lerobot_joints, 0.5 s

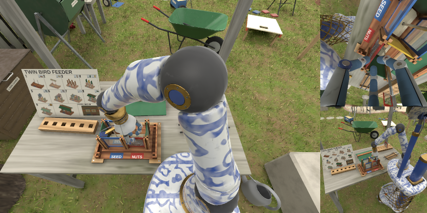R joints -39 21 16 118 -14 51 65, 297 274 980, 0 -16 -99, 100 -1 0, 19, tips 0 -18 146, 15 9 147, -15 9 147. Torso joints 579. Base. Head 0 54. Camera 13 151 1594, 59 0 -81, 0 -100 0
{"j1.pos": -39.0, "j2.pos": 20.6, "j3.pos": 16.2, "j4.pos": 117.8, "j5.pos": -14.2, "j6.pos": 50.9, "j7.pos": 65.2, "grip.pos": 14, "thumb_x.pos": 0.0, "thumb_y.pos": -18.1, "thumb_z.pos": 146.4, "index_x.pos": 14.8, "index_y.pos": 9.2, "index_z.pos": 146.9, "middle_x.pos": -15.1, "middle_y.pos": 8.7, "middle_z.pos": 146.7, "t1.pos": 578.9, "forward.pos": 0.0, "left.pos": 0.0, "turn_left.pos": 0.0, "pan.pos": 0.0, "tilt.pos": 54.0}

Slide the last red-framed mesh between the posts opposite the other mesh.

{"j1.pos": -32.6, "j2.pos": 11.1, "j3.pos": 16.4, "j4.pos": 113.1, "j5.pos": -10.0, "j6.pos": 63.5, "j7.pos": 48.7, "grip.pos": 14, "thumb_x.pos": 0.0, "thumb_y.pos": -18.3, "thumb_z.pos": 146.3, "index_x.pos": 15.4, "index_y.pos": 9.3, "index_z.pos": 147.0, "middle_x.pos": -15.4, "middle_y.pos": 8.7, "middle_z.pos": 146.7, "t1.pos": 578.8, "forward.pos": 0.1, "left.pos": 0.0, "turn_left.pos": 0.0, "pan.pos": 0.1, "tilt.pos": 54.0}
